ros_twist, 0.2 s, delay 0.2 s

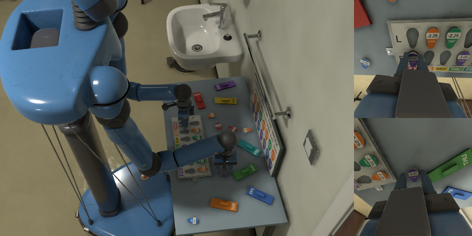R 475 -162 28, 0 0 -100, 100 -10 0, 40. L 335 122 30, 1 5 -100, -21 -98 -5, 26. Base. Camera 243 -975 1440, 3 62 -78, 99 -10 -4

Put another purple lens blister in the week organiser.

right_twist: {linear: {x: 0.000, y: 0.000, z: -0.010}, angular: {x: 0.00, y: 0.00, z: 0.00}}
right_gripper: {position: 0.023}
left_twist: {linear: {x: -0.004, y: -0.002, z: -0.007}, angular: {x: 0.00, y: 0.00, z: 0.00}}
left_gripper: {position: 0.041}
cmd_vel: {linear: {x: 0.000, y: 0.000}, angular: {z: 0.00}}
